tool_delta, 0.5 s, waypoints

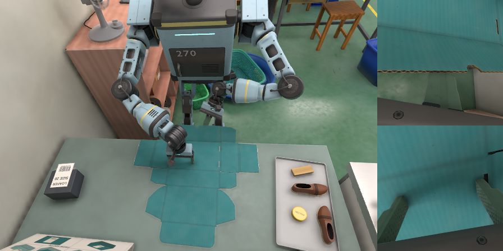R -118 925 502, 0 100 0, -100 0 10, 90. L -2 902 676, -43 74 -52, -90 -30 31, 0. Base. Camera 1280, -7 79 61, 100 9 0

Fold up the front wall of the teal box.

R498501515500499499500 L577490516492467487501 B500500500
